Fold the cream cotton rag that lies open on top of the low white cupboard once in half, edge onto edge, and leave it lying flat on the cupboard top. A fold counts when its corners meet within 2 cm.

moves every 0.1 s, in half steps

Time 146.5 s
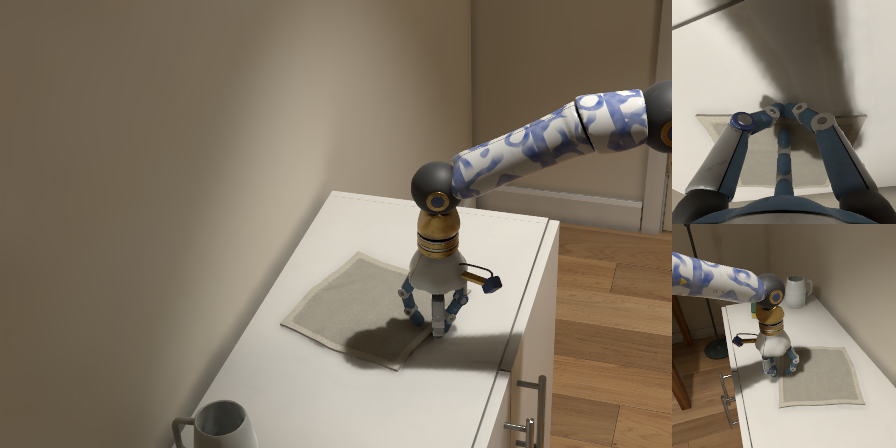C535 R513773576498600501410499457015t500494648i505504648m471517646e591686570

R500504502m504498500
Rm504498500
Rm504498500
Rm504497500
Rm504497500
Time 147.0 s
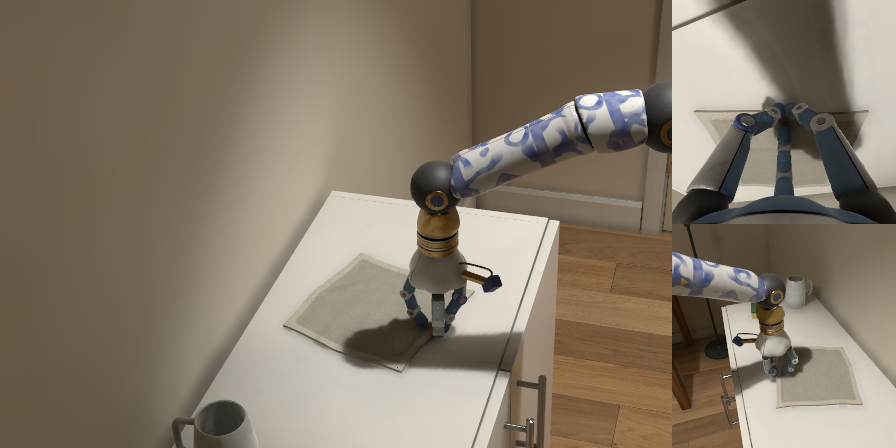C535 R513773577498600501410499457011t500494649i506504649m476514646e591686570

R500504500m504497500
R500504500502500502500m504498500
Rm504498500
Rm504498500
Rm504497500
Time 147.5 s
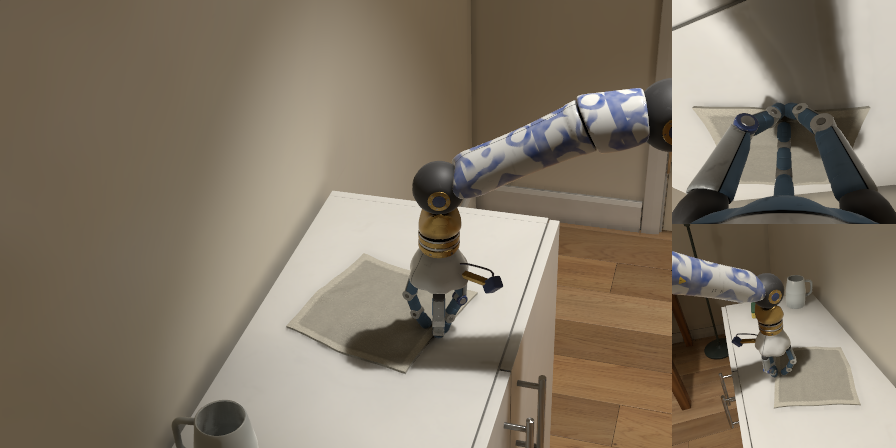C535 R513773577497600502410498457007t500494649i506504649m481511647e591685570

Rm504497500
Rm505497500
Rm505497500
R500498502502500502500m505497500
R498492502502500504500m505497500
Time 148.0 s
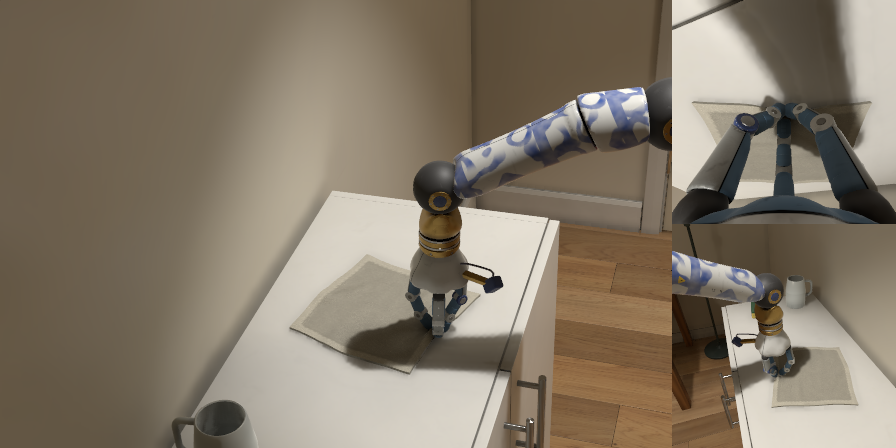C535 R513773577496600503410498457003t500495649i506505649m486508647e592685570

R496480502502500504500m506497499
R494474504504500504500m507496499
R494482504m505497498
Rt500516491i482487487m516491490
R500498500t500527483i469480474m529483478
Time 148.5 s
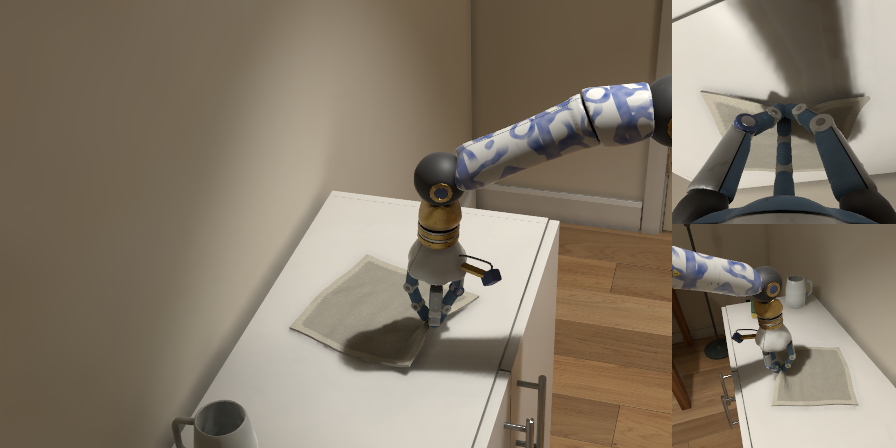C535 R511769578494600504410496457001t500495649i505504649m488507648e593683569

Rt500534475i462476461m537478467
hold
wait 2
R490488507502500504500
R477478517506500508500
R462472526507498512500
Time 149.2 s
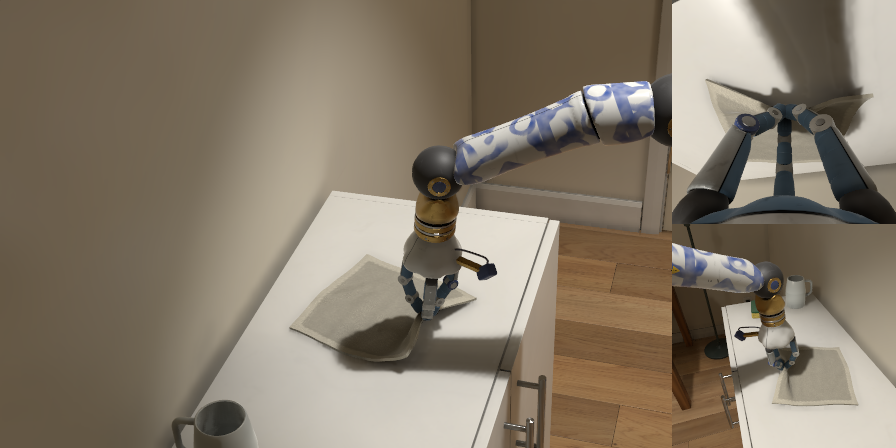C535 R508766580490599507410494457000t500496648i504505649m489507648e593683569

R452474531509498515500
R446482537511500515500
R444490539511500515500
R442498537511500517500
R442504539511500519500
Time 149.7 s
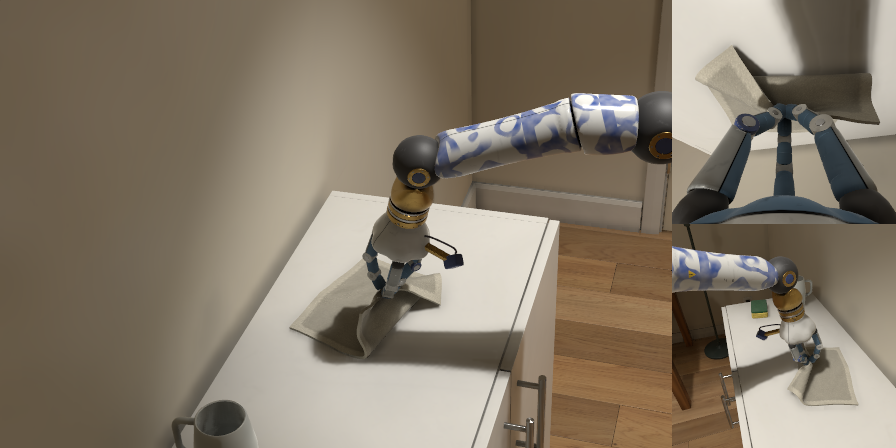C535 R493762590477596516412486456000t500496648i504505649m489507648e588690571

R444508539511500519500
R446514537511500517500
R450518533511500515500
R456520528509500513500
R467518522507500512500
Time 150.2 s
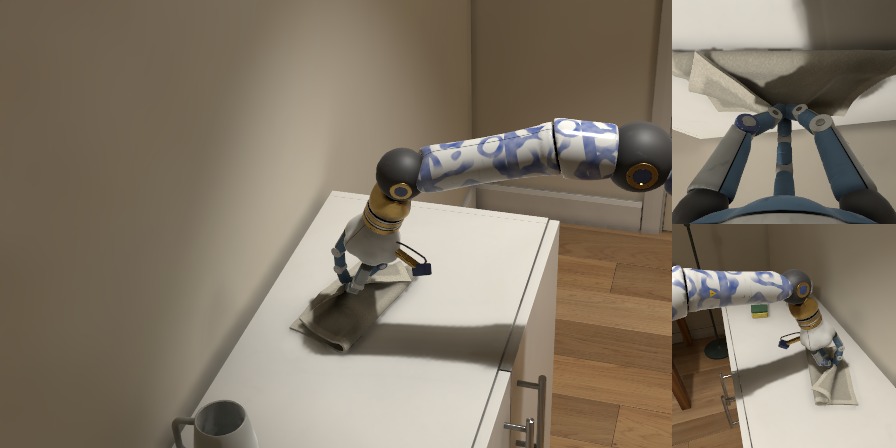C535 R481766598466591523414480454000t500496648i504505649m489507648e582702572

R477514517505500510500
hold
R496502504
hold
R500500500
hold
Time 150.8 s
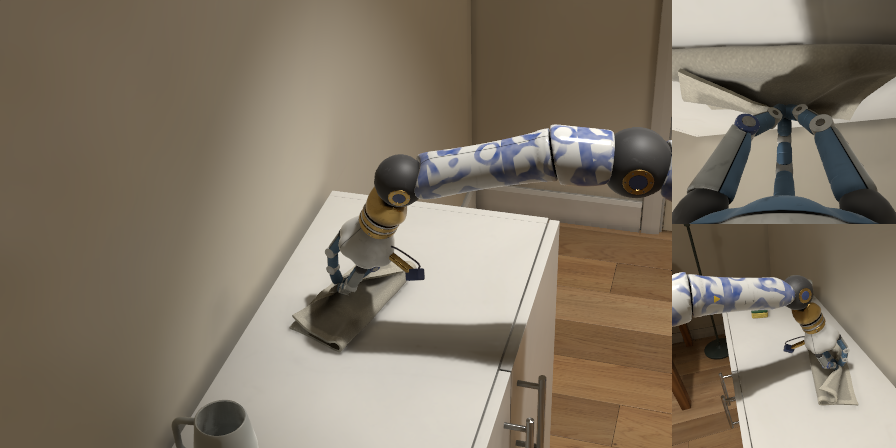C535 R478768600462589525414477454000t500496648i504505649m489508648e581704573

Rt500531476i464476463m535479468
Rt500516487i477484478m523486480
R500500500t500485499i507501495m497501495
R500502500t500469500i531515499m477513499
Rt500466500i531517500m473516500
R500502500t500472499i529517501m476514502
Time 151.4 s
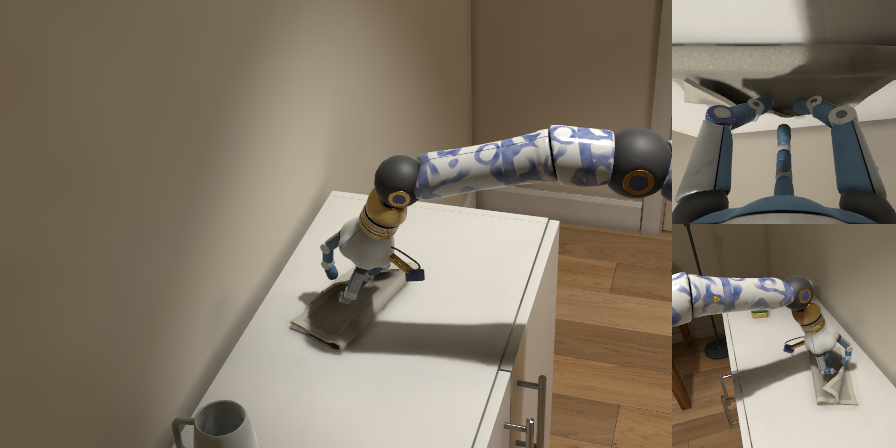C535 R478768600462589525414477454044t500470648i525514647m473516646e581704573

R500502500t500487499i513508500m490506501
R500502500
R500498500
R500482500m501500500
R502462500
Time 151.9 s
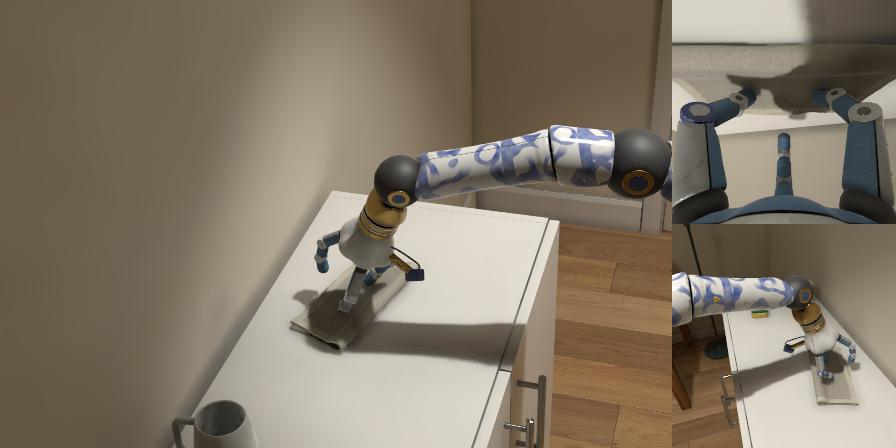C535 R478767600462589525414477454071t500456647i537522647m462522647e581704573

R510442495
R521430485502500500500
R540430474
R554440463
R567454456500500500500
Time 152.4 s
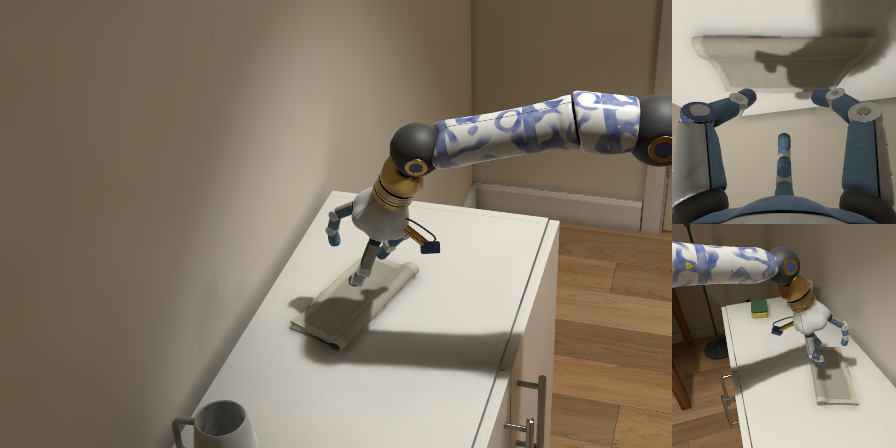C535 R485751595462589526415477453070t500456647i537522647m463522647e589688569

R571466454
R567478458500500500500
R556486463
R542494472
R529496482
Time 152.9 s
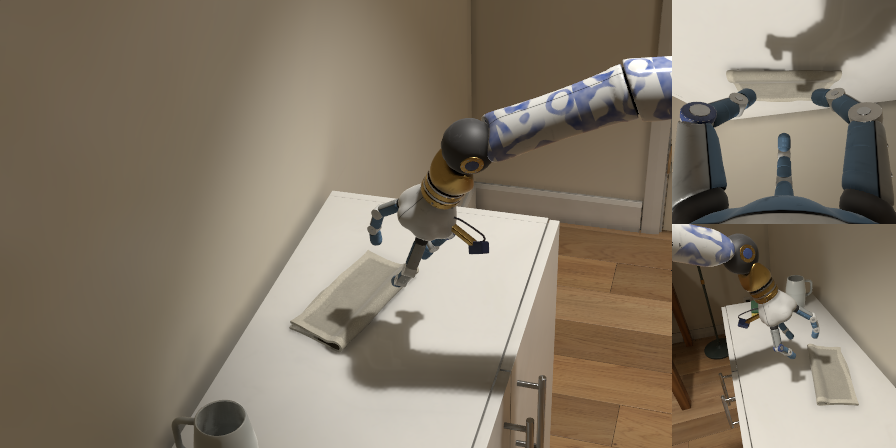C535 R501746585461588526415476453070t500456647i537522647m463522647e604671562

R515498489
hold
hold
hold
hold
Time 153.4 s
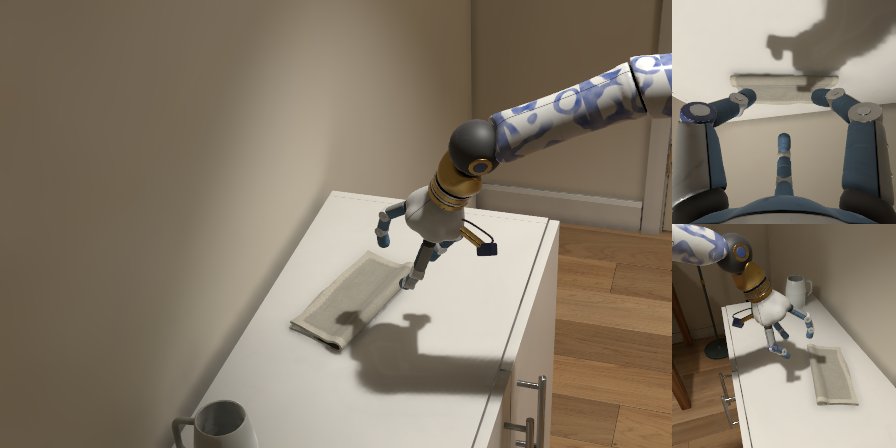C535 R503745583461588526415477453070t500456647i537522647m463522647e605669562

hold
hold
hold
hold
hold
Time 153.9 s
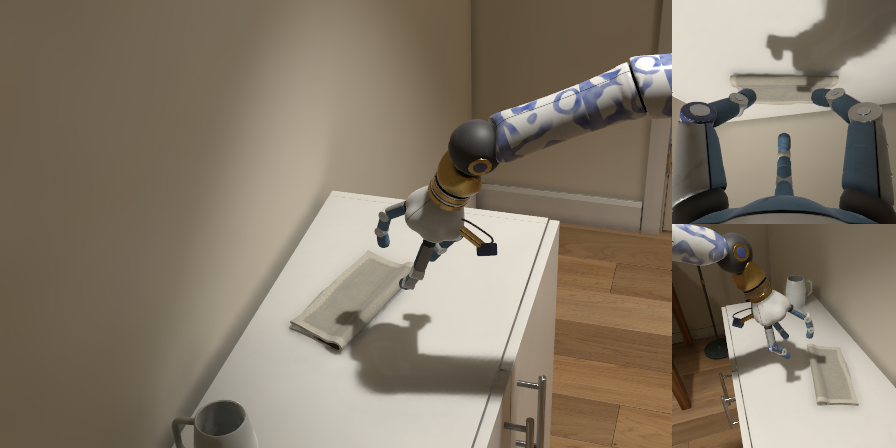C535 R503745583461588526415477453070t500456647i537522647m463522647e605669562

done
